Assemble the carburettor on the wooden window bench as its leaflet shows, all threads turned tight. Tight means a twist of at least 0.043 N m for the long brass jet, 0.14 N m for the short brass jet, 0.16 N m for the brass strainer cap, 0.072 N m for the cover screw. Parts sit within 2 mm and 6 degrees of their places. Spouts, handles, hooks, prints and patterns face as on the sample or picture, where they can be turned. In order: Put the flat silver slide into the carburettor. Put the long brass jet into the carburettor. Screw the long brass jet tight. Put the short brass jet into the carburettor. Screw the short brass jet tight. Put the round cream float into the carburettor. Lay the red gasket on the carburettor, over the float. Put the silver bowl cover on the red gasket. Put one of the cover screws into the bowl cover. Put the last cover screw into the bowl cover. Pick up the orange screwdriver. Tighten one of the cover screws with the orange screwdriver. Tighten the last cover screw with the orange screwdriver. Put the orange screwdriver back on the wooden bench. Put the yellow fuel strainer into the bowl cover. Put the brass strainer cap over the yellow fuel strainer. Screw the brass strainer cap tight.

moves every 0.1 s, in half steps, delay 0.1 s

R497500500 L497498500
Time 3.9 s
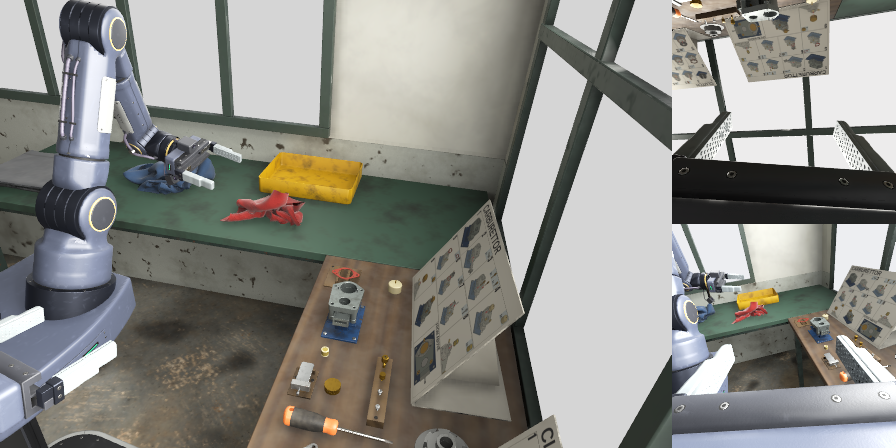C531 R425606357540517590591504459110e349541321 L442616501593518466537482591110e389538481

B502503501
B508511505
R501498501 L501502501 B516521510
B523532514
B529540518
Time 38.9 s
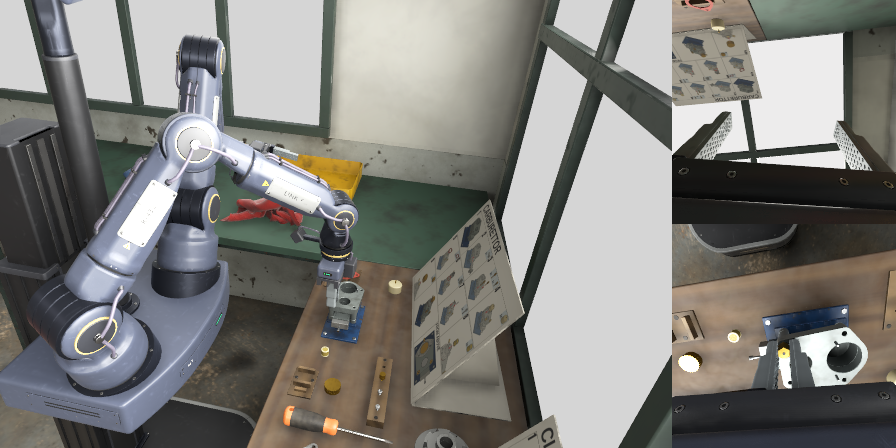C531 R506671453500600500537500593011e442573434 L476635553597518481522482596110e426557524

R499500499500614500500e480520543
R499500499500614500500
R499500499500614500500
R499500499500614500500
R499500499500614500500
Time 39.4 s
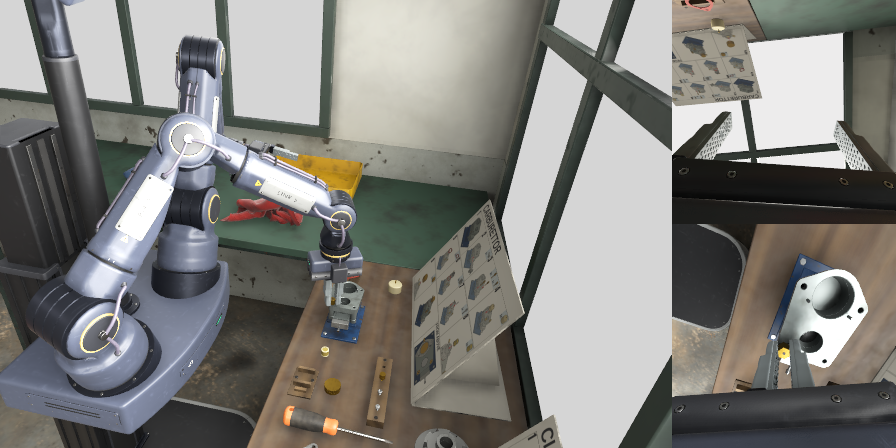C531 R506671453500600500599500515011e437577444 L476634552597518481522482596110e426557524

R499500499500614500500e485528541
R499500499500614500500
R499500499500614500500
R499500499500612500500
R499500499500606500500
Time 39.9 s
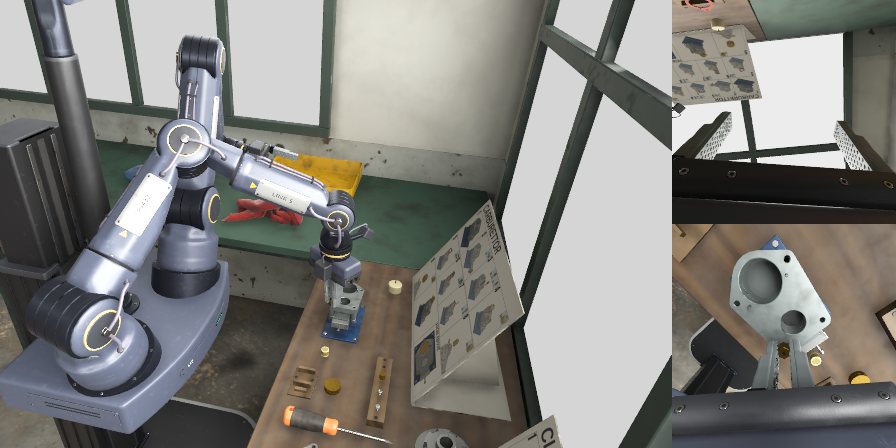C531 R506671453500600500562500422011e434584453 L476635553597518481522482596110e426557524

R499500499500568500500e494522520
hold
hold
R499500499500500500500
hold
R499500499500500500513
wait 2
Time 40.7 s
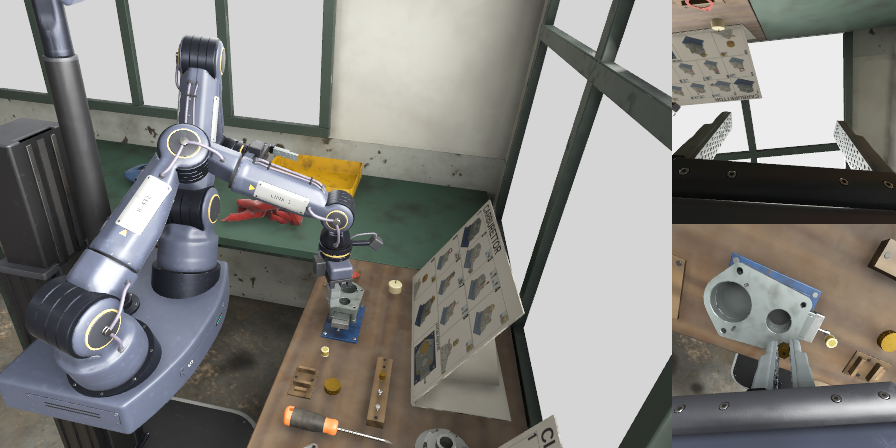C531 R506671453501600500526500404011e432588457 L476635552597518481522482596110e426557524

hold
hold
hold
R499498499500492500500
R499498499500454500500
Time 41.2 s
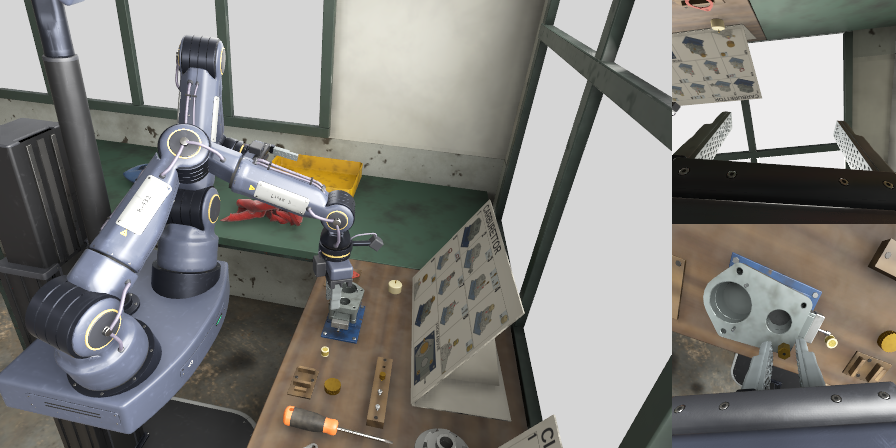C531 R507672453500600500527500404024e432588457 L476635553597518481522482596110e426557524

R497498497500412500500
R497498497500392500500
R497498500500388500500e510476473
R499498499500388500500
R499498499500388500500
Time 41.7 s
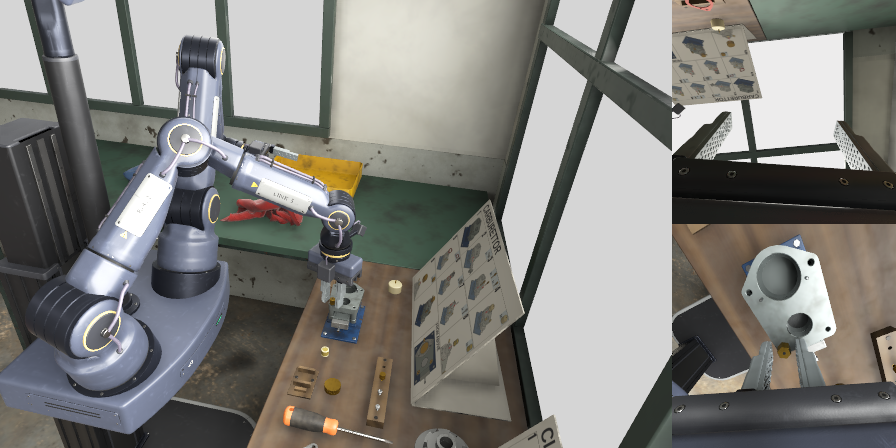C531 R506672453500600500590500456024e434582451 L476635552597518481522482596110e426557524

R499498499501386501500
R499500499501386501500e515480467
R499500499501388499500
R497500500501386499500
R499498499500386500500
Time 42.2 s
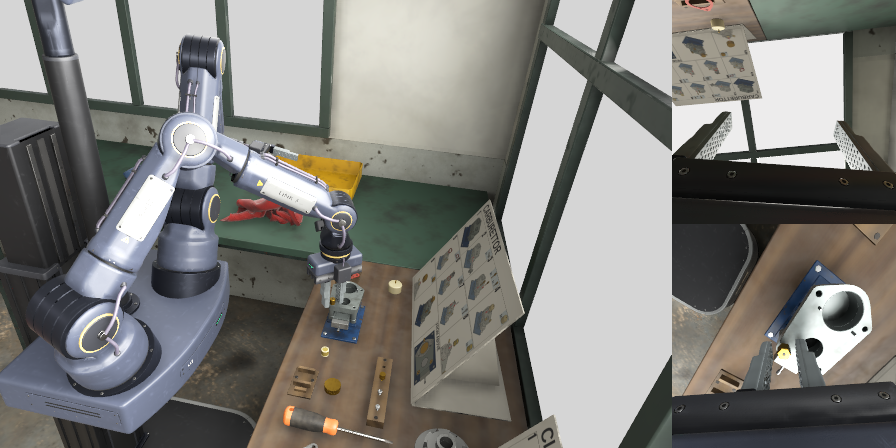C531 R506672453500600500583500555024e438576442 L476635553597518481522482596110e426557524

R499498499500386500500
R499498499500386500500
R497498497500384500500e517490466
R499498499500386500500
R497498500500386500500
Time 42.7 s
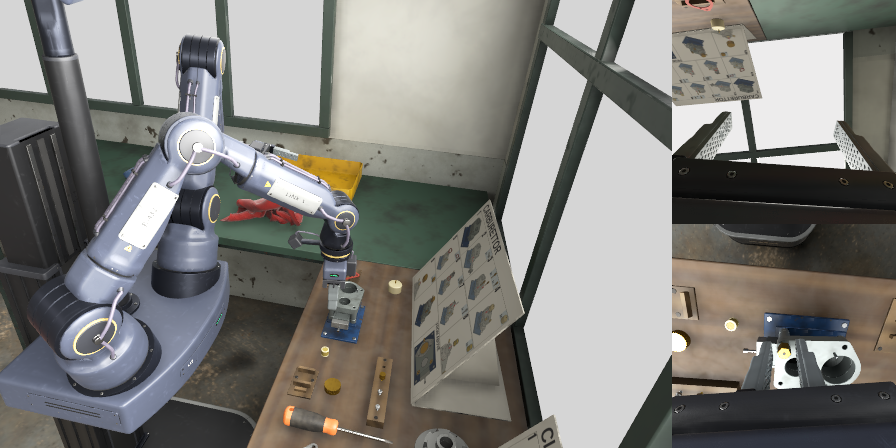C531 R506672453500600500492500600024e443572431 L476635552597518481522482596110e426557524

R499498499500388500500
R497498497500386500500
R499500499501388499500
R499500499501396499476e515502470
R499498499500434500500
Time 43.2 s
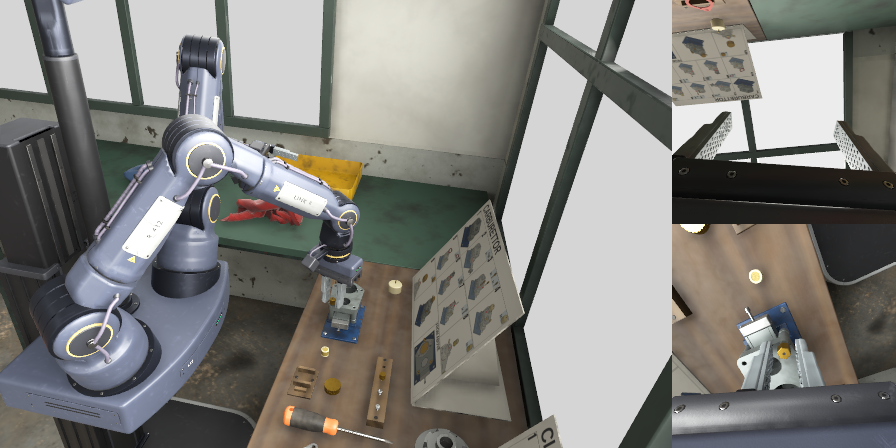C531 R507672453500600500410500545024e449571421 L476635552597518481522482596110e426557524

hold
R497498500500496500500
hold
hold
R499500499500508500500
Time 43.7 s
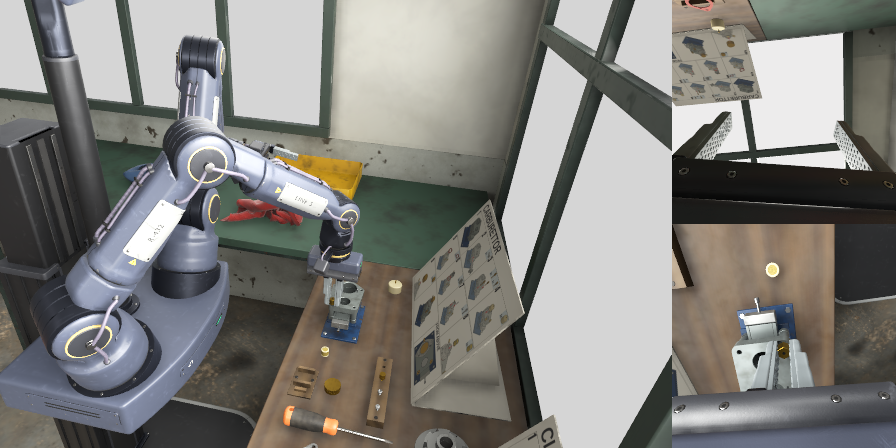C531 R506672453500600500403500525011e450571419 L476635552597518481522482596110e426557524

R497500497500548500500
R497500497500590500500
R497500497500610500500
R497500497500614500500
R497500497500616500500e479506544
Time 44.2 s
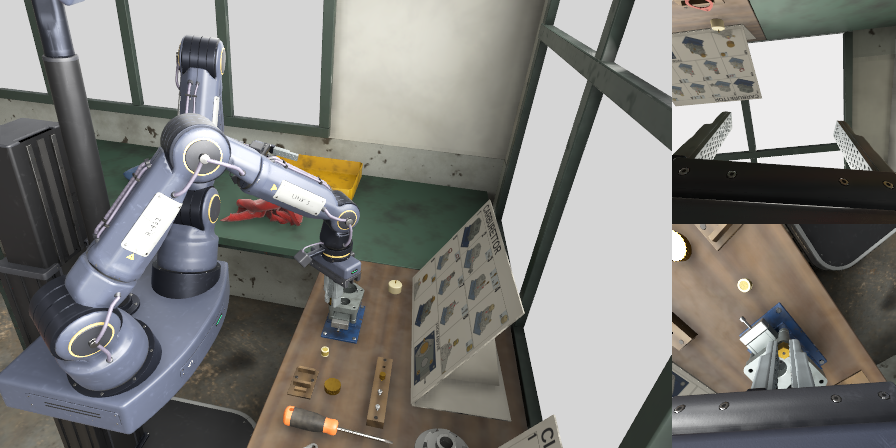C531 R507672453500600500438500579011e447571423 L476635553597518481522482596110e426557524

R496500499500616500500
R497500500500616500500
R497500500500614500500
R497500500500614500500
R497500500500616500500e480516545
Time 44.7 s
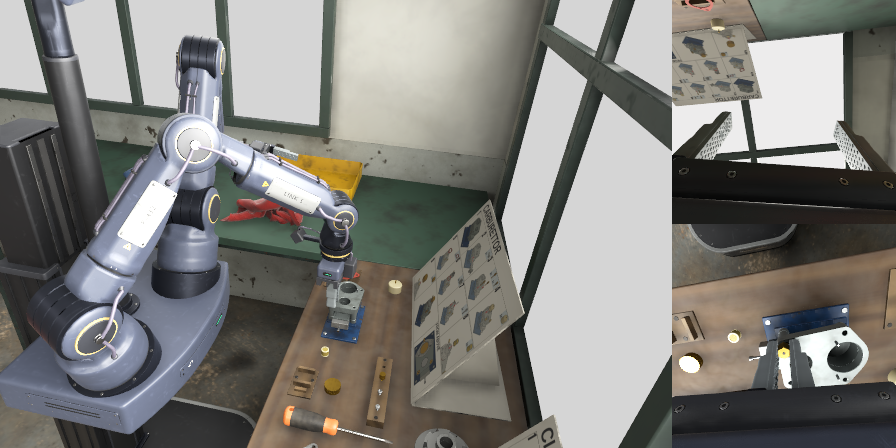C531 R507672453500600500538500592011e442573434 L476635552597518481522482596110e426557524

R497500500500616500500
R497500500500614500500
R497500500500614500500
R497500500500614500500e485526541
R497500500500614500500
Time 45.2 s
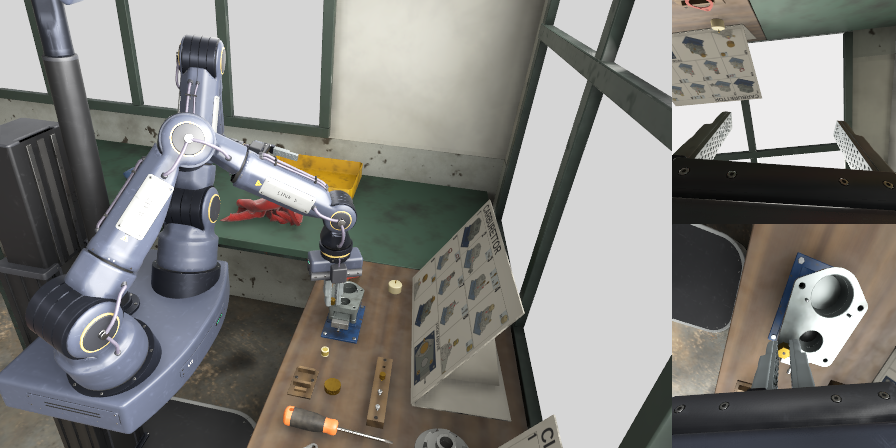C531 R506672453500600500599500511011e437577444 L476635552597518481522482596110e426557524

R497500500500614500500
R497500500500614500500
R499500499500608500500e490530533
R499500499500566500500
R499500499500528500500
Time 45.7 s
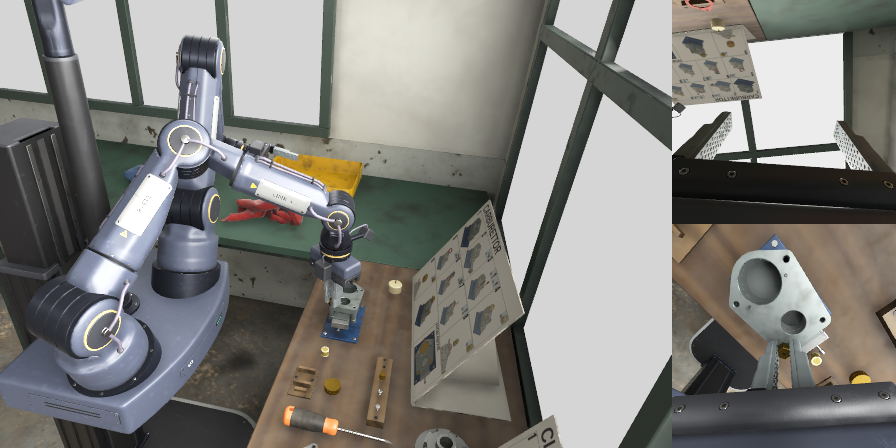C531 R506672453500600500564500423012e434584453 L476635553597518481522482596110e426557524

hold
hold
R496500499500502500514
hold
hold
hold
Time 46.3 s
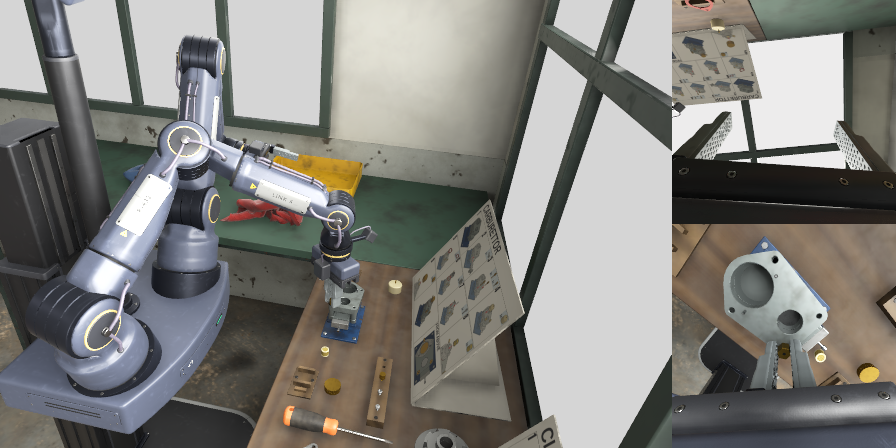C531 R506672453500600500560500420020e433585454 L476635553597518481522482596110e426557524

hold
R500498497
hold
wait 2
R499492499
R499484499
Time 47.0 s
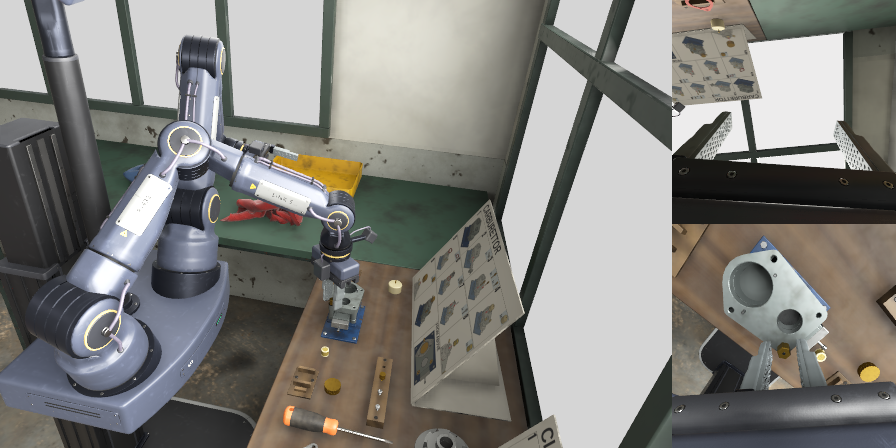C531 R506672453500600500560500420026e433585454 L476635553597518481522482596110e426557524

R499470499
R500460497500498500500
R506462489500488500500
R514472472500476500503
R528494452500456500500
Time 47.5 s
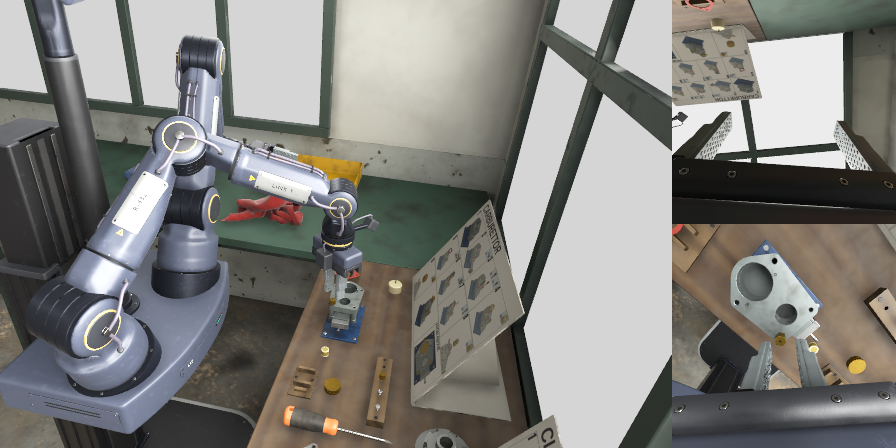C531 R507664452500600499565499424026e433582452 L476635553597518481522482596110e426557524

R542514432500438500500
R550530421501424501500e563500450
R553534415503418500500e568506446
R555538411501416499500e569508439
R553538412500418497500
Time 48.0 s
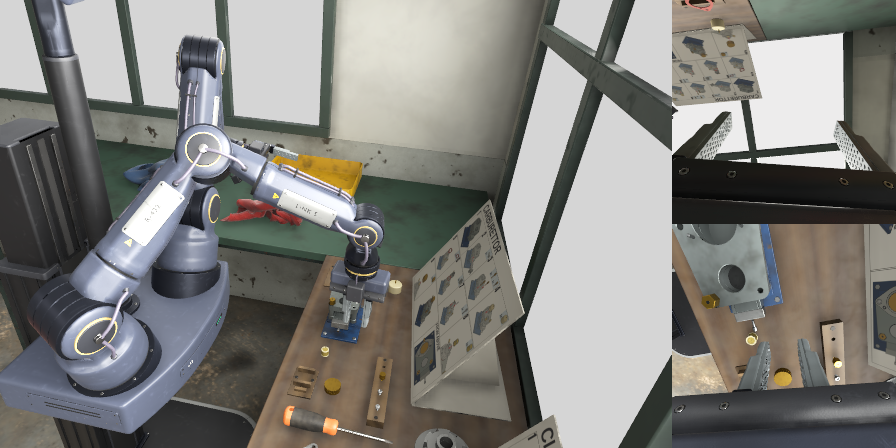C531 R520670433500600500597500477029e446581440 L476635552597518481522482596110e426557524

R549536419499422499500
R542528429500432500500
R531520446500448500500
R518512467501468499500
R507506487
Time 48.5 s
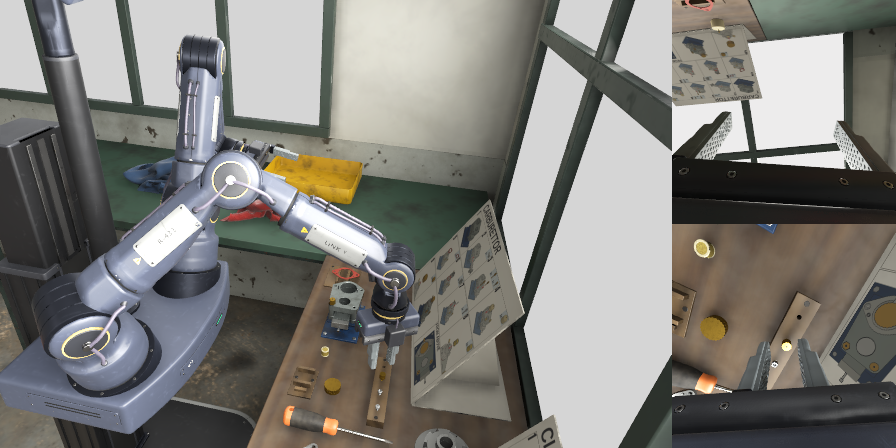C531 R532678415500600500593500536029e461585424 L476635552597518481522482596110e426557524

R500500494499496499500
hold
R499498499500500500500
hold
hold
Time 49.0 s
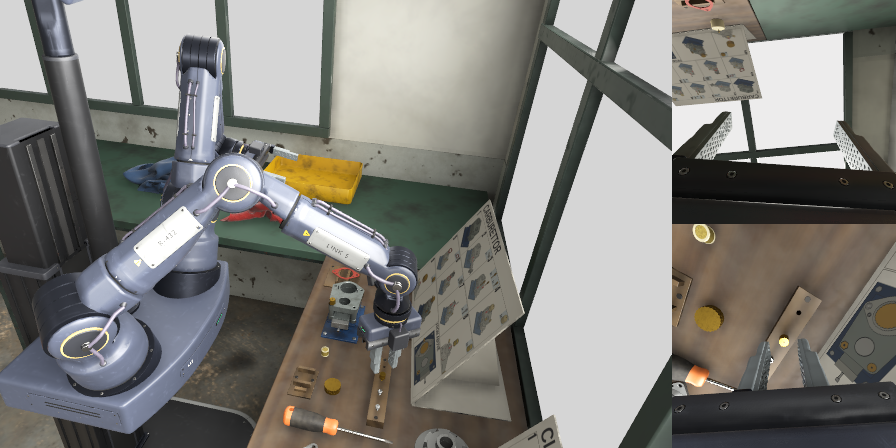C531 R532678414500600500592500539029e462585423 L476635553597518481522482596110e427557525

R497504500
R497508497
R499516496
R499522496
R497524497
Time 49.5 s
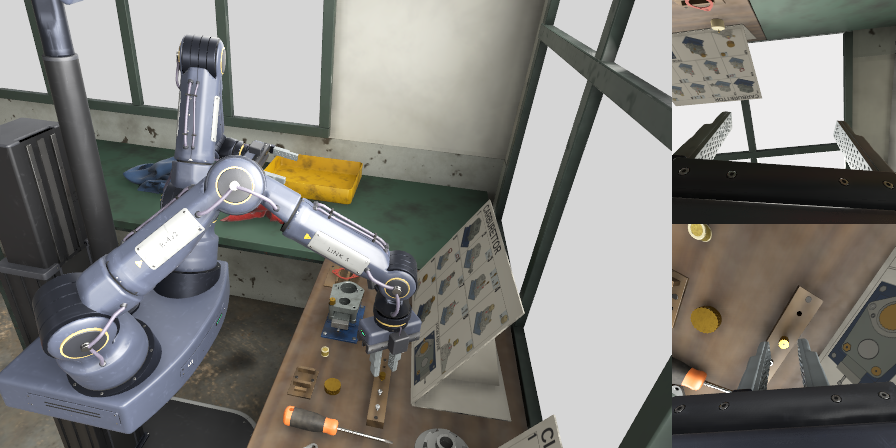C531 R533681413500600500592500539029e463586423 L476635552597518481522482596110e426557524

R499520499
R499512499
R499506499
R499502499
hold
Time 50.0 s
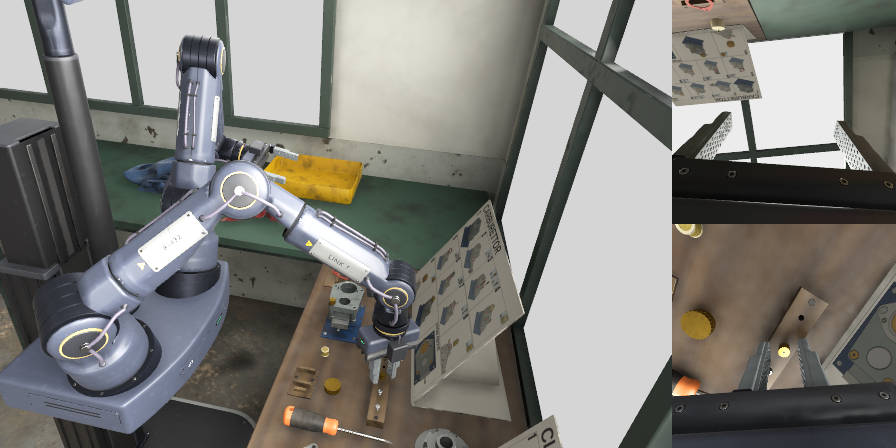C531 R532685413500600500592500539029e465588423 L476635552597518481522482596110e426557524

hold
R499498499500500500471
hold
hold
hold
hold
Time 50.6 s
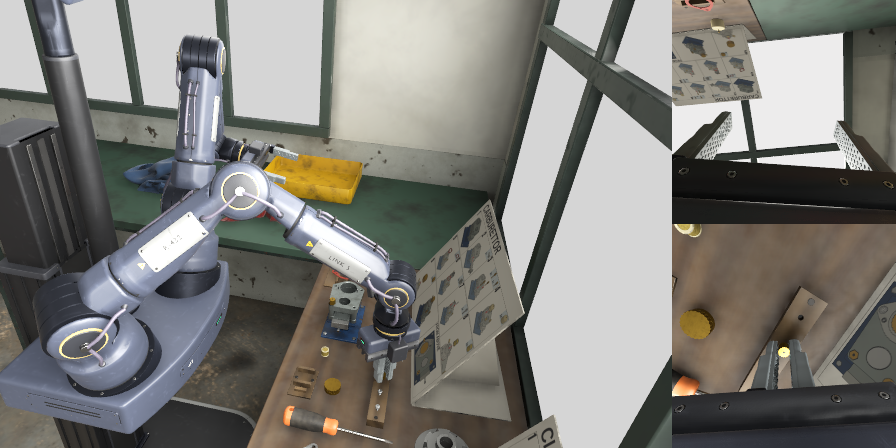C531 R533685413500600500592500539011e465588423 L476635552597518481522482596110e426557524

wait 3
R497492500
R497482500
R497466500
R497456500500494500500
R494450506500480500500
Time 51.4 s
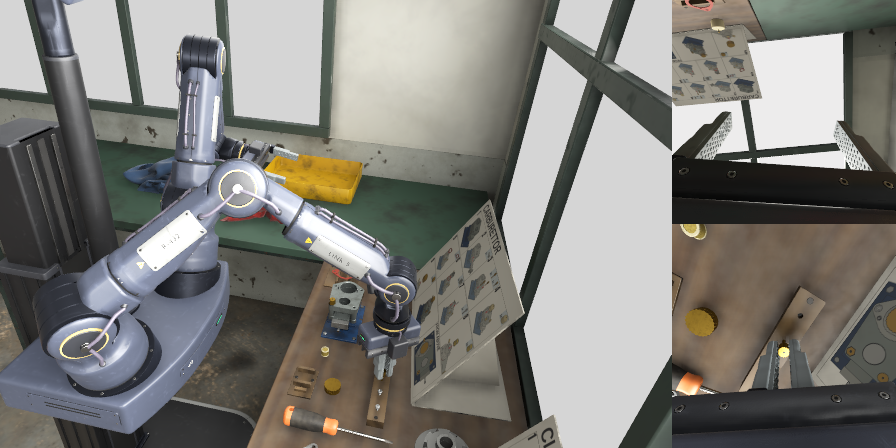C531 R533682413500600500592500539010e464587423 L476635552597518481522482596110e426557524

R492452514500462500500e482478499
R489456526500438500500e480476497
R486462534500418500500e482476493
R483468537500408500500e482476490
R482472541501404501500e483478489
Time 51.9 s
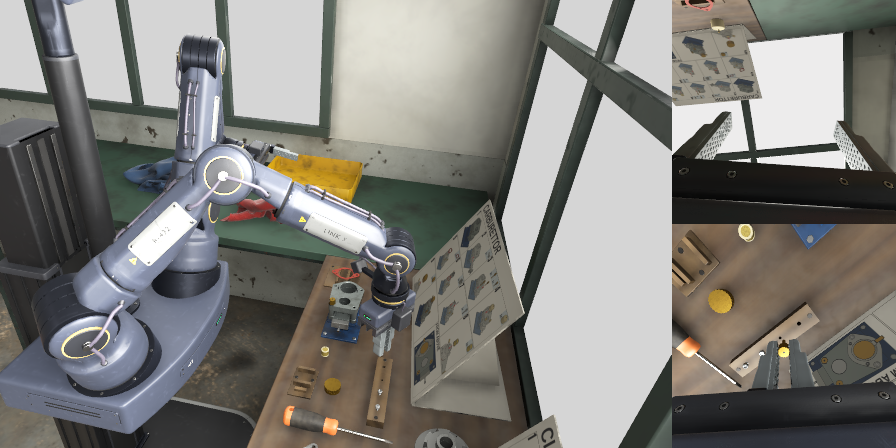C531 R531670419500600499566500575010e459580421 L476635553597518481522482596110e426557524

R482474544501402501500e486482489
R482476544501402499500e487484490
R480482548501400499500
R480486548500402500500
R482490547500404500500
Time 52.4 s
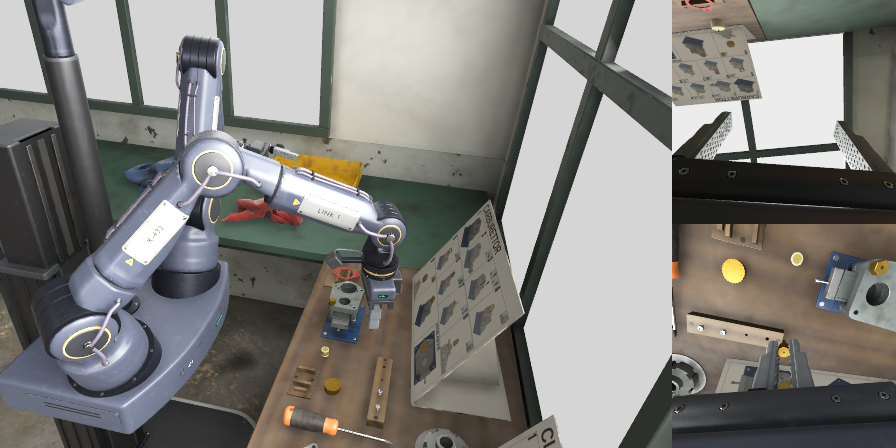C531 R526664431500600500482500598010e455575418 L476635552597518481522482596110e426557524

R480494548500400500500
R478500548500400500500
R479504547500404500500
R482508544501410499500
R483510540501418499500e504504504
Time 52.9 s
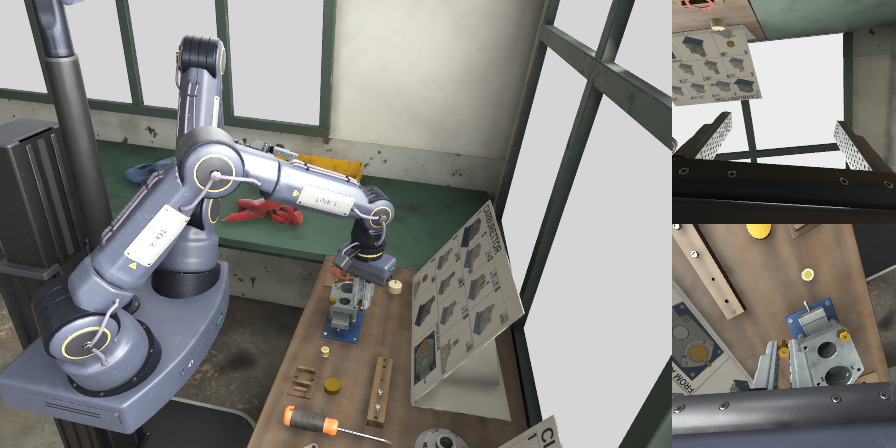C531 R521663444500600499412500547010e454574416 L476635553597518481522482596110e426557524

R486508528500440500500
R492504517500464500500
R496502507500482500500
hold
hold
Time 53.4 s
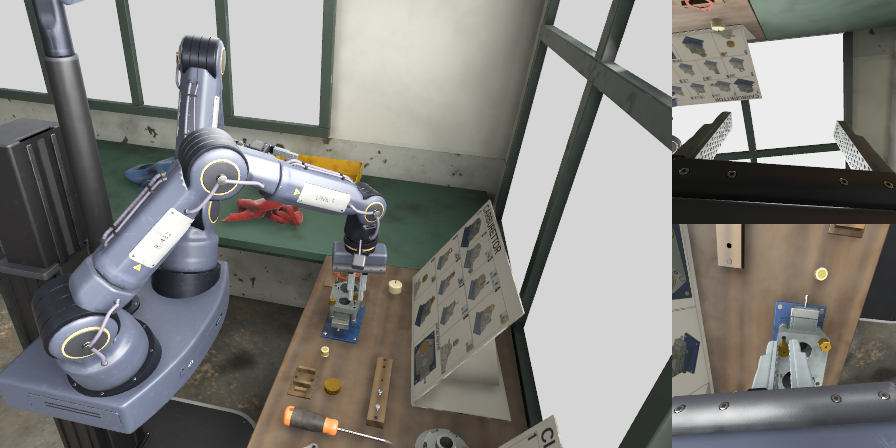C531 R519665451500600500400500500010e455575417 L476635552597518481522482596110e426557524

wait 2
R497500500
R497502500
R497504500
R499506499
R499510499
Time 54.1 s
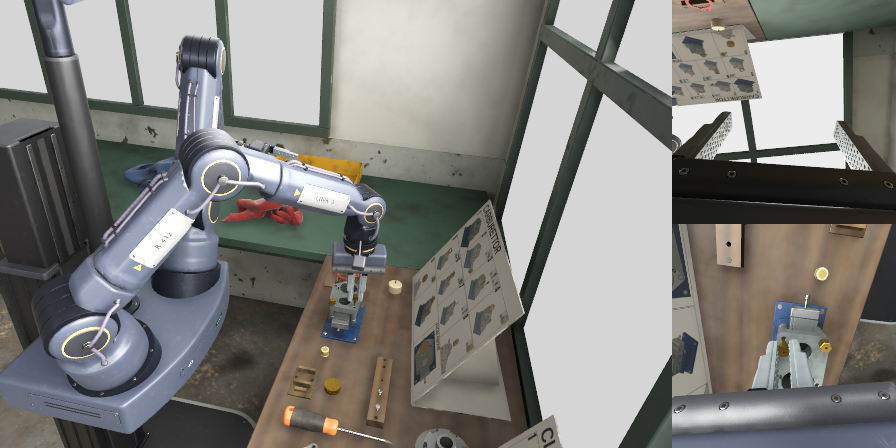C531 R519666451500600500400500500010e455575417 L476635552597518481522482596110e426557524

R499516499
R497518500
R496516499
R497512497
R499508499
